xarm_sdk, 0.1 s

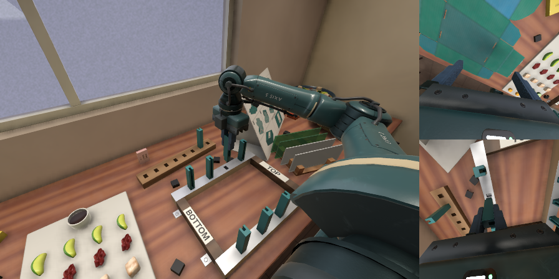R 426 -370 140, 0 0 -100, -100 1 0, 20. L 340 418 216, 0 0 -100, 30 -95 0, 110. Base. Camera 99 -52 489, 65 -48 -59, -60 -80 0
right.set_servo_cartesian([426.0, -370.2, 139.9, 179.8, -0.1, -90.4])
right.set_gripper_position(153)
left.set_servo_cartesian([340.4, 418.1, 215.8, -180.0, 0.0, 17.6])
left.set_gripper_position(850)
base.move(0.0, 0.0, 0.0)

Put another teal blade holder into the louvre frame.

right.set_servo_cartesian([426.0, -370.2, 115.9, 179.8, -0.1, -90.2])
right.set_gripper_position(0)
left.set_servo_cartesian([340.4, 417.9, 216.0, -180.0, 0.0, 17.6])
base.move(0.1, 0.0, 0.0)
